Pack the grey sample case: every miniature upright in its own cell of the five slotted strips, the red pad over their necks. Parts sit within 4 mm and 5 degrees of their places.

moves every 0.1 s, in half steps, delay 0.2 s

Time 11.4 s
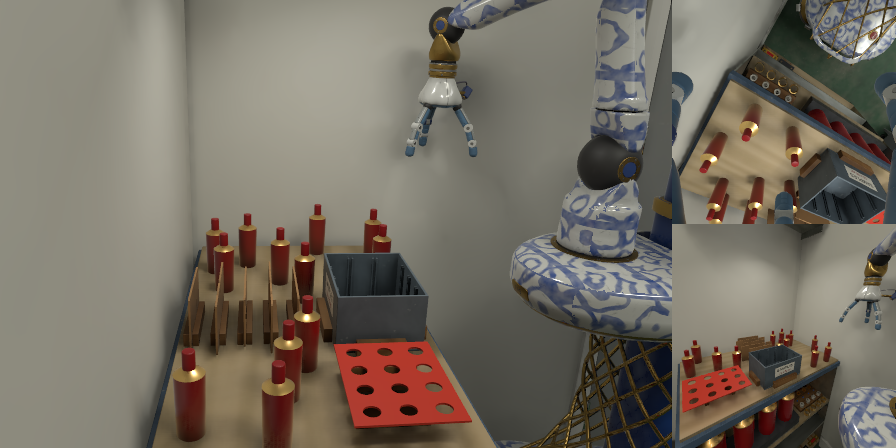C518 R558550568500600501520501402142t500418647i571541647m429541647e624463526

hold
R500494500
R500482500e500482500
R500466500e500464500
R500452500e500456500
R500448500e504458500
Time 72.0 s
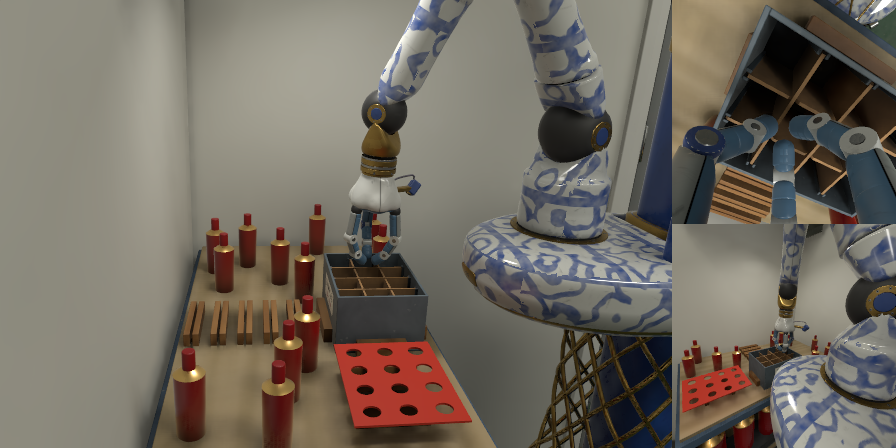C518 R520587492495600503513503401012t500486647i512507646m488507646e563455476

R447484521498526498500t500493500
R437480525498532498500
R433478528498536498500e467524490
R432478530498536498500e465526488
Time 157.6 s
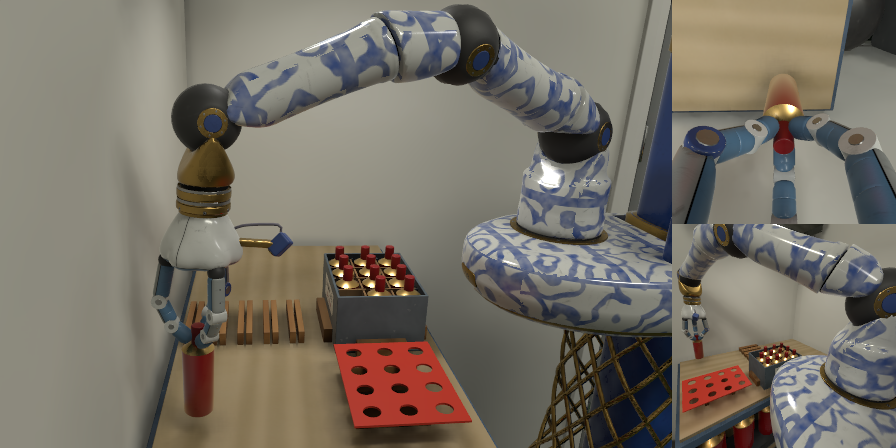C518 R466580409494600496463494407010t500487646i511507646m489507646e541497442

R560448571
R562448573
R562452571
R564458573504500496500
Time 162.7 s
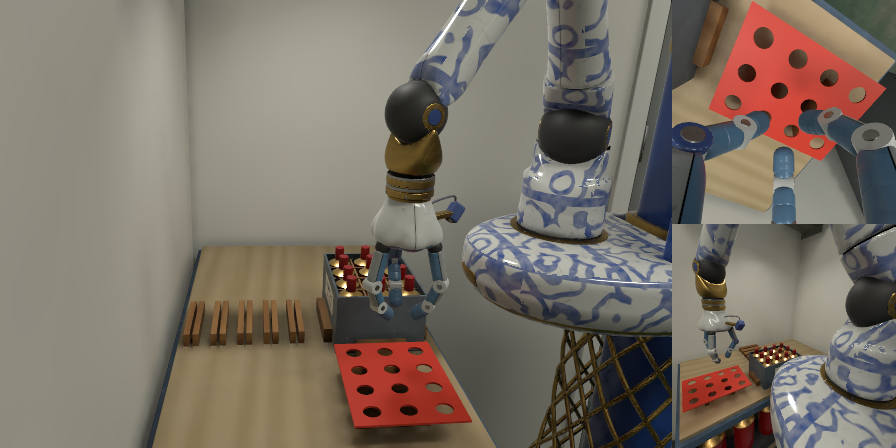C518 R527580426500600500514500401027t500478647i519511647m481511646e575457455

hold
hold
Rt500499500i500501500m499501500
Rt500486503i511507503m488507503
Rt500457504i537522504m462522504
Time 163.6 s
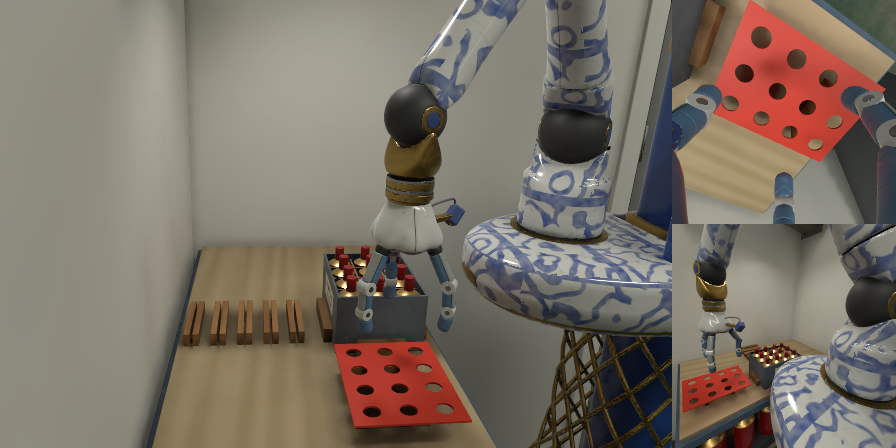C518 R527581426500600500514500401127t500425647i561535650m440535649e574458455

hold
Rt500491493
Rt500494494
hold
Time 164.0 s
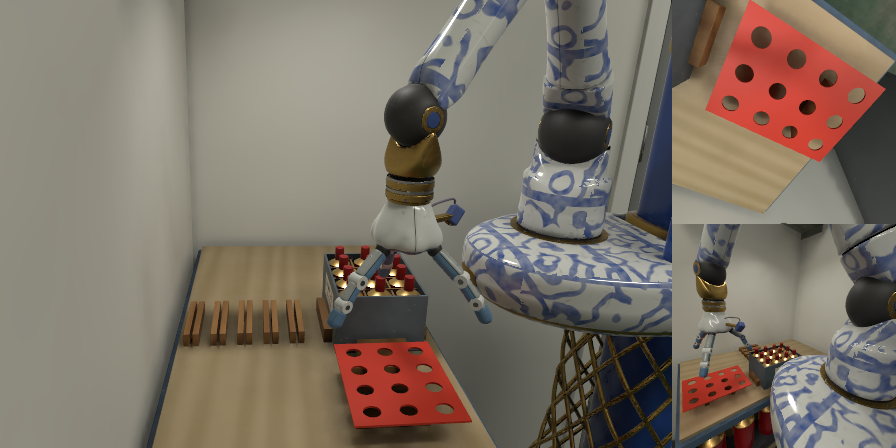C518 R527580426500600500514500401142t500394631i594554630m406554630e574457455

Rt500500499
R500504500t500503502i497498502m503498502
R500520498t500505503i495497503m505497503
R498540498t500505504i495497503m505497503
R498562498t500505504i495497503m504498502
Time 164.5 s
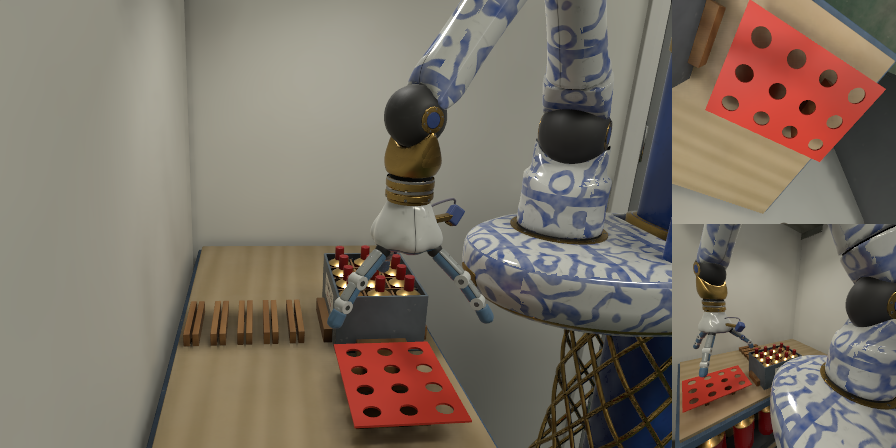C518 R527581426500600500514500401142t500392628i595555629m407554631e574458455

R498578498t500504504m502499501e466542460
R498578498t500499500m501499501e464544462
R500568500t500502502i494497504m505497504
R500548502i499500500m500500501
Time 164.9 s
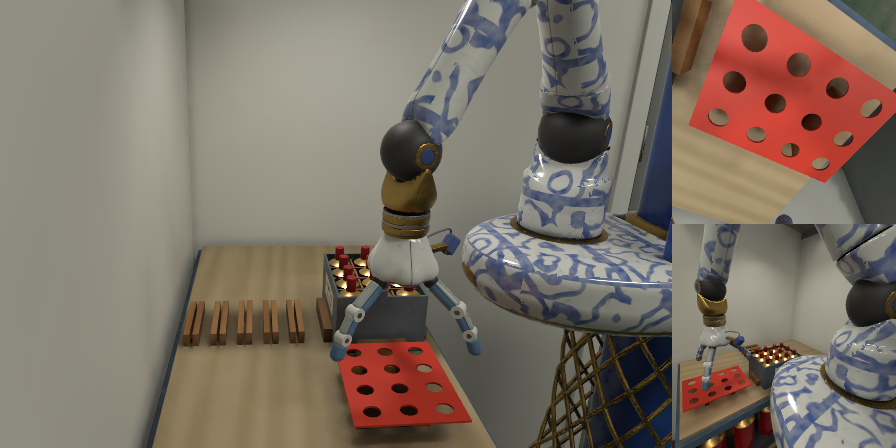C518 R527593426500600500514500401142t500398633i587550634m413550634e568464449

R500530502m499501499
R502514500
R500504500
hold
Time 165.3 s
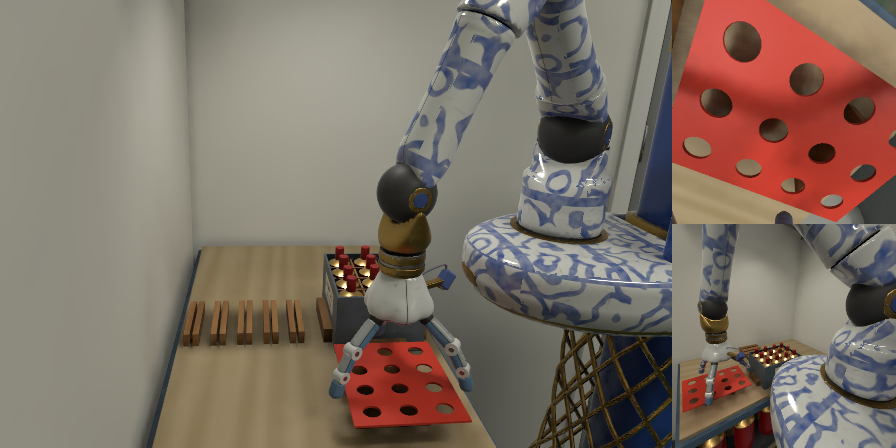C518 R527605426500600500514500401142t500400634i585549635m414549636e562471444

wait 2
Ri501500500m501499501
Rt500506505i496497505m506497505
Rt500512508i491494508m510494508
Rt500512508i490494508m510494508
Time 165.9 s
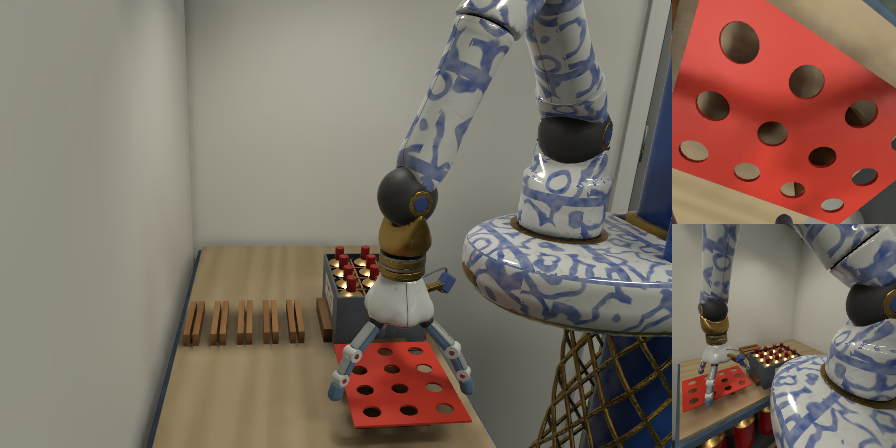C518 R527605426500600500514500401142t500400635i586550635m414550635e562471444

Rt500512507i489494507m510494507
Rt500499499i497499501m501499500
Rt500501500i493497503m505497502
Rt500504501i489494505m510495504
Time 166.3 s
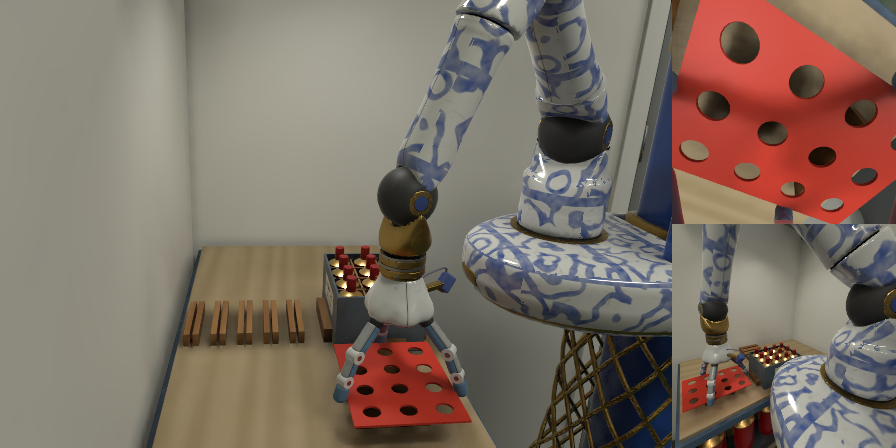C518 R527605426500600500514499401142t500412643i579545642m421545642e562471444

Rm511495505
Rt500505502
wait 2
Rm510496504
R500486500i490496504
R500462500
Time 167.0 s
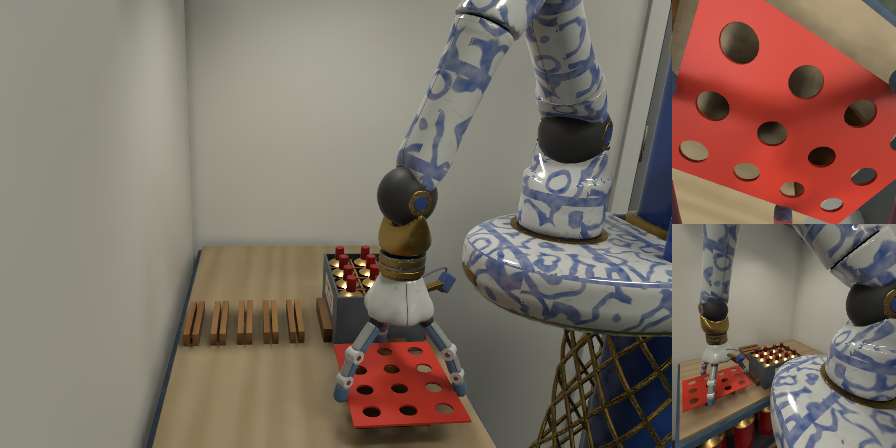C518 R527605426500600499514499401142t500411642i578544642m422544641e562471444

R500432500t500505502
R502406502
R499406522
R495422552
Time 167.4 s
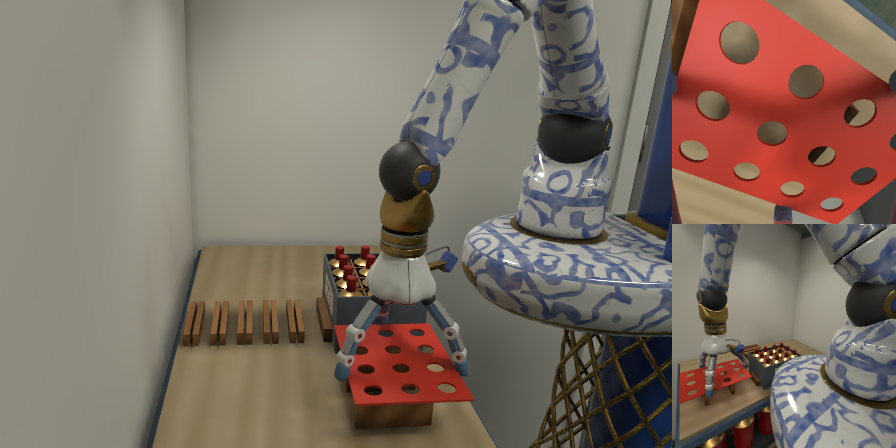C518 R526595426500600499514499401142t500412642i578544642m422544641e566466447

R490450581
R491480601
R490496611504500498500e498486542
R488500611e494490538
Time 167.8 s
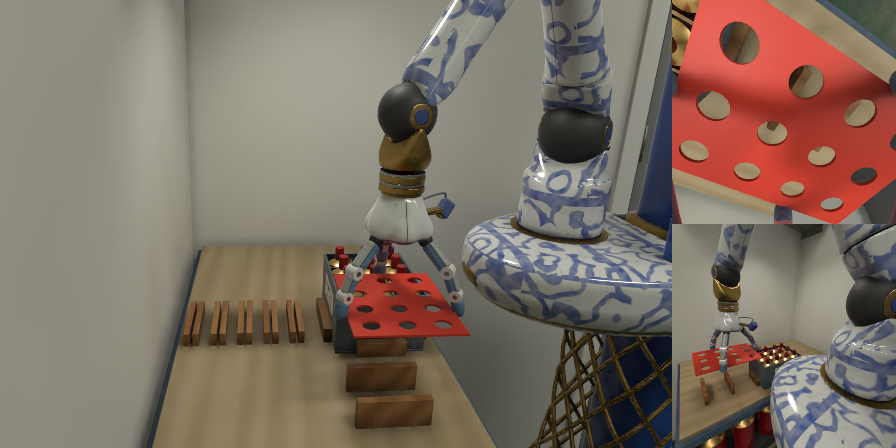C518 R525580438500600499514499401142t500412642i578544642m422544641e573456459

R490500611e490490541
R490500613e488490541
R490500611e488494539
R488500607
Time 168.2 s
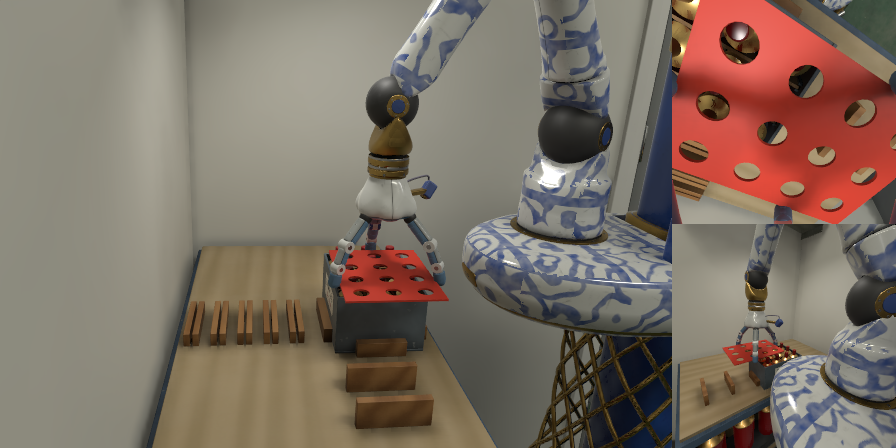C518 R523580462500600500514500401142t500412642i578544642m422544641e571453469

R491506587m510497505
R495518554
R497522526
R498516508
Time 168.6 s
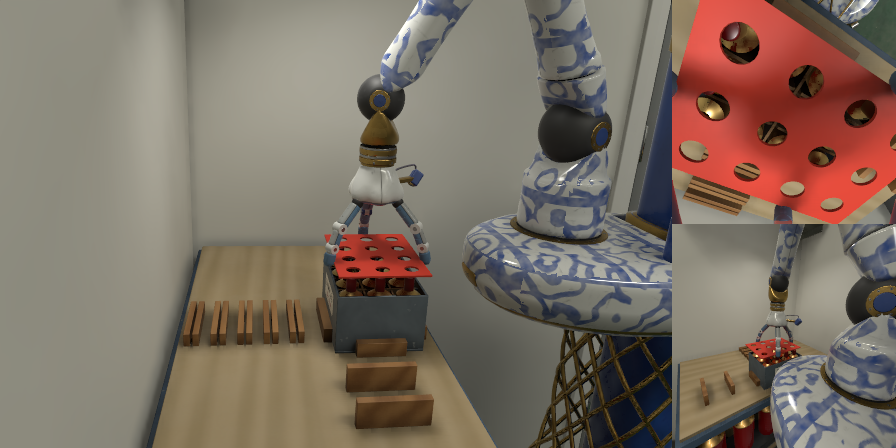C518 R520581483500600500514500401142t500412642i578544642m422544641e568452477

R500508502
hold
hold
hold
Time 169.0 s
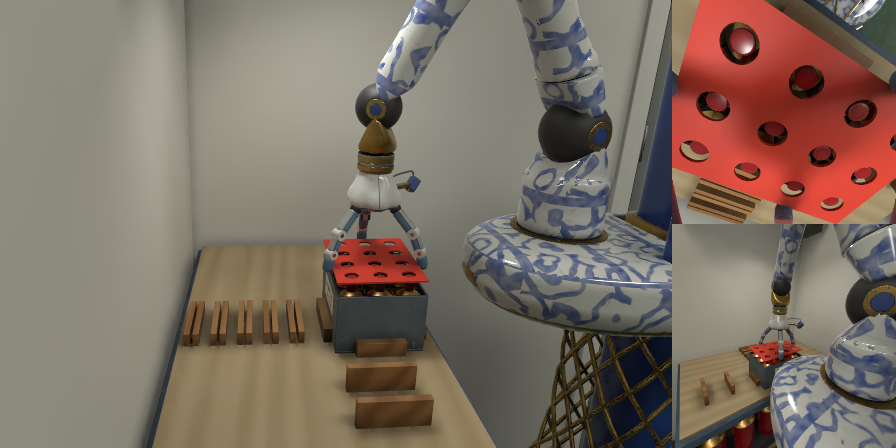C518 R520584485501600501514501401142t500412642i578544642m422545642e565454478

hold
R500500498
R500504498498500500500
R500508498
R502514500
R502518502
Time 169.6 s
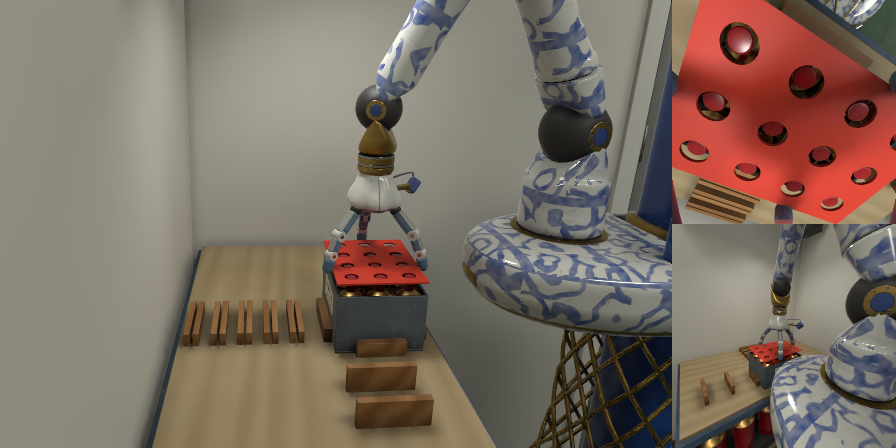C518 R520585484500600500514500401142t500412642i578544642m422545642e564454478

R500520502i489497504m510497504
R498518500
R500514500
R500508500
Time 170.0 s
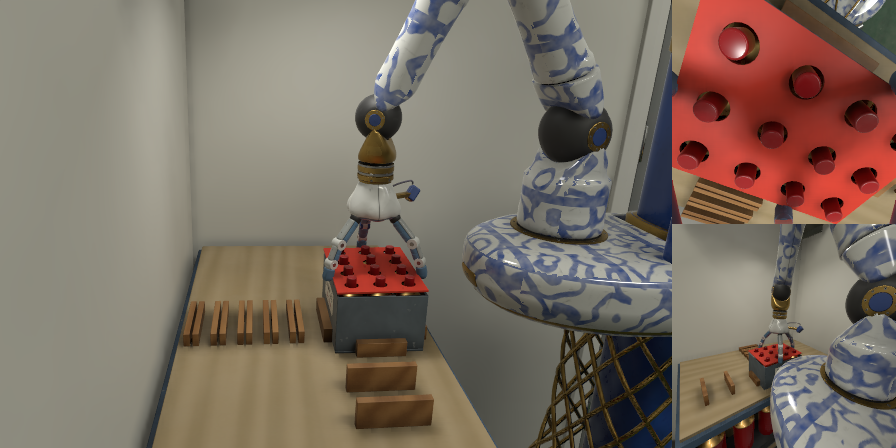C518 R520589484501600500514500401142t500412642i578544642m422545642e561456478

Ri489496505
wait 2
Rt500502501i494498503m505498502
Rt500499500i499500500m499500500
R500500498t500499499i501500499m499501499
Rt500499499i501501499m499501499
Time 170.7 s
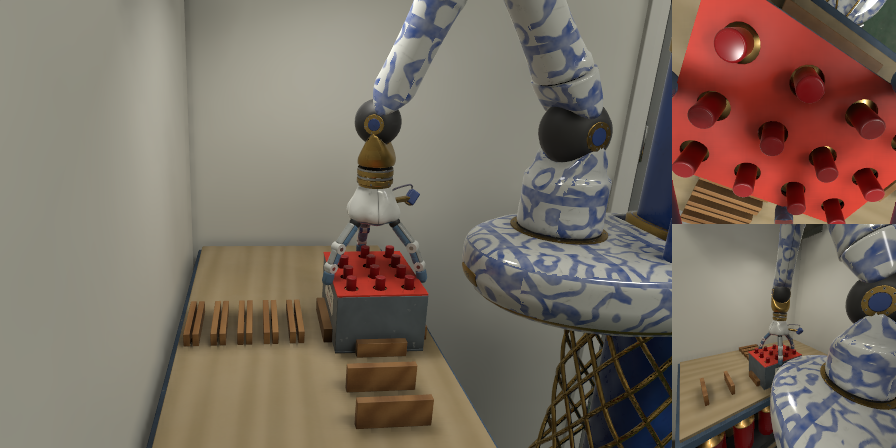C518 R520590484501600500514500401142t500412642i578545641m422545641e559457478

Rt500498498i502501498m499501498
Rt500497498i502502498m498502498
R500496500t500490493i508505494m492505494
R500494500t500486489i513508491m488507491
R500486500t500488491i510506493m490506493
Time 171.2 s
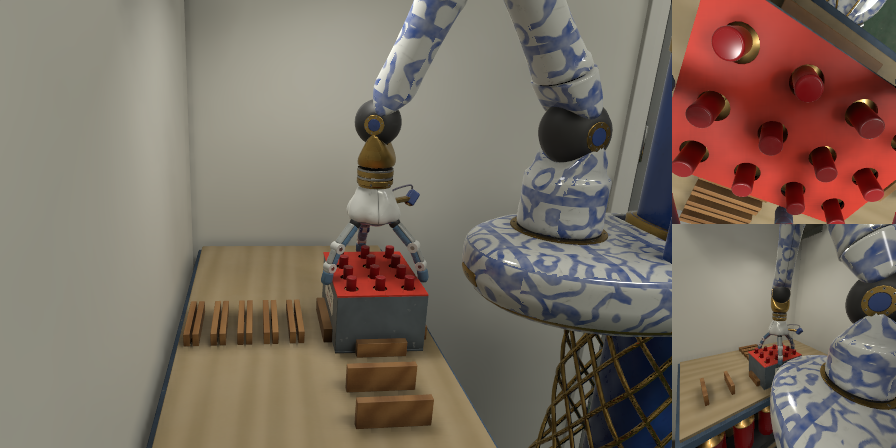C518 R520590484500600500514500401142t500409640i581546639m420546640e560457478

R500476500
R502450502
R506424502m499500499
R520408503
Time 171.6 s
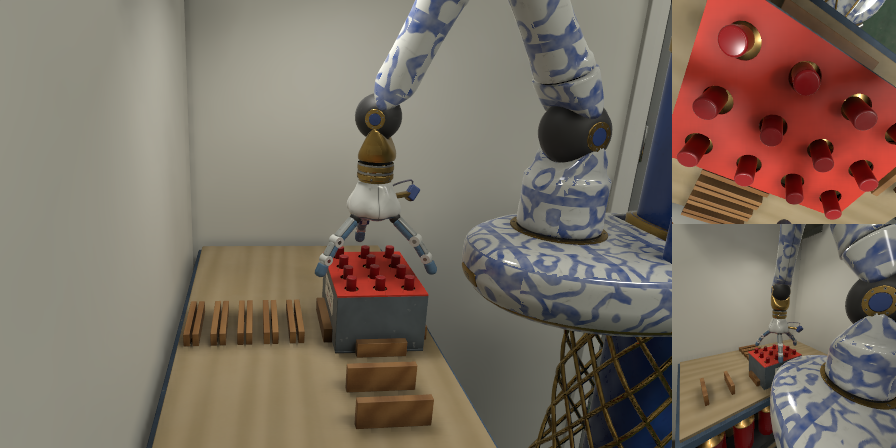C518 R520587484500600500514500401142t500395630i592553632m408553632e562455478

R532408504
R532428504
R524452503m499501499
R514472501
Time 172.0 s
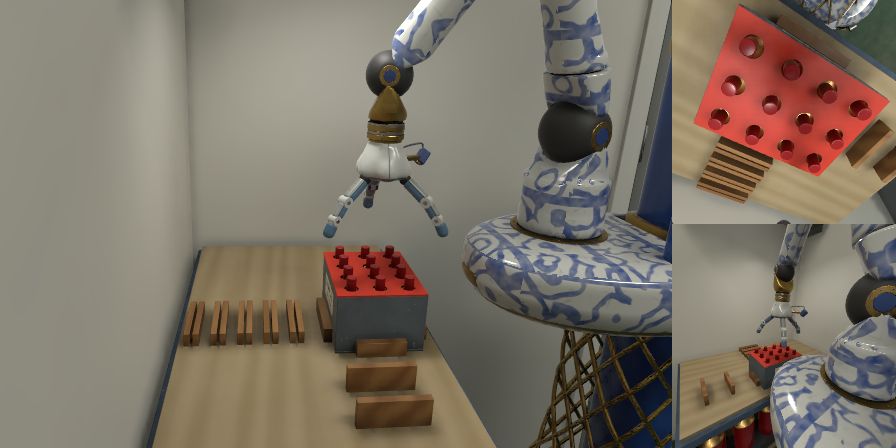C518 R524569485500600500514500401142t500394629i592553631m409553632e580447484

R508486502
R504494502
R500498500
hold
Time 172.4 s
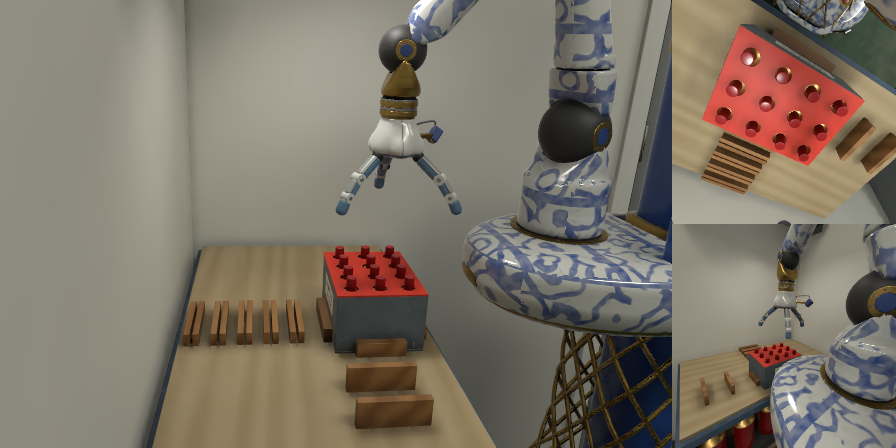C518 R528562485500600500514500401142t500394629i592553631m408553631e588445489

hold
hold
hold
hold
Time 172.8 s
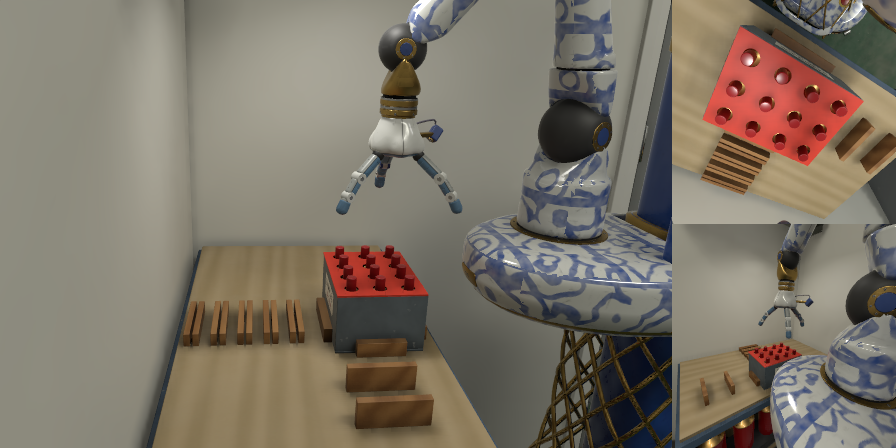C518 R528562485500600500514500401142t500394629i592553631m408553631e588445489

hold
hold
hold
hold
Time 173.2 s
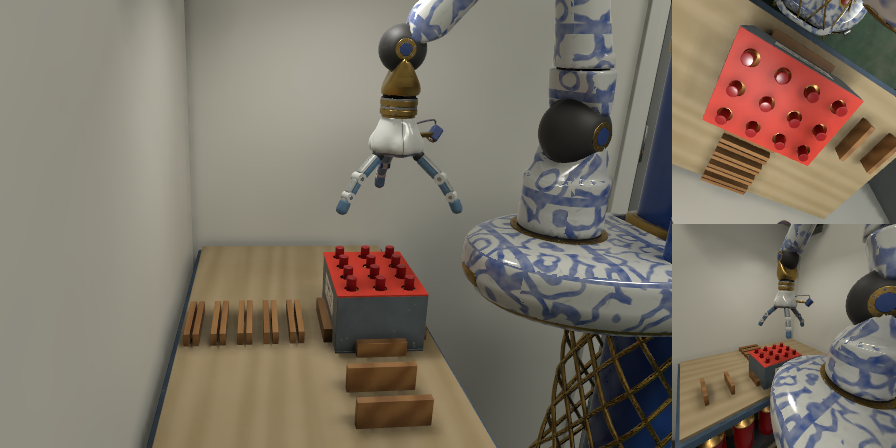C518 R528562485500600500514500401142t500394629i592553631m408553631e588445489

hold
hold
hold
hold
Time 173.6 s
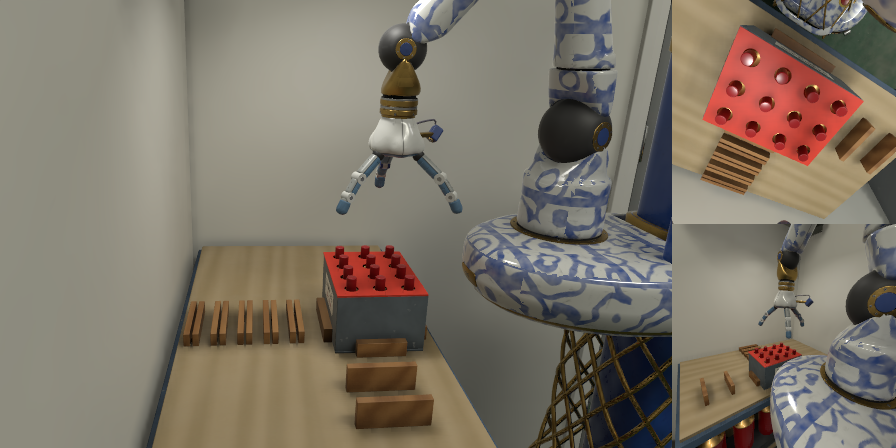C518 R528562485500600500514500401142t500394629i592553631m408553631e588445489

done
